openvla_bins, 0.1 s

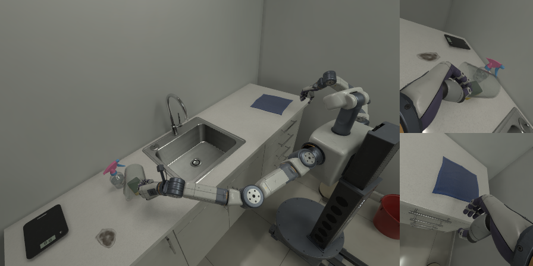R 770 -235 1351, 12 78 61, -48 -49 72, 39, tips 14 20 124, 21 74 125, 4 74 125, -12 75 122, -28 77 109. L -273 242 916, -41 -10 91, 84 -43 33, 0, tips 17 -41 123, 21 -53 125, 5 -51 124, -11 -40 118, -28 -50 109. Camera 1755, -12 -78 -61

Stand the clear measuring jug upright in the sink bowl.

128 128 128 128 128 128 105 128 128 128 128 128 128 128 128 128 128 128 128 128 128 128 132 124 132 128 128 128 1 128 128 128 128 128 128 128 128 128 128 128 128 128 128 128
